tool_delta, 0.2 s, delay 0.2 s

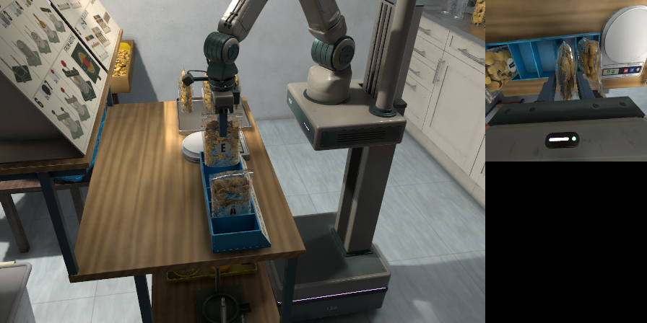R -49 560 1015, -1 100 0, -16 0 99, 35. Base. Camera 747, 1 55 84, 100 -1 0

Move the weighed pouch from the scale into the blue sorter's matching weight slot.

R500500539500500500497
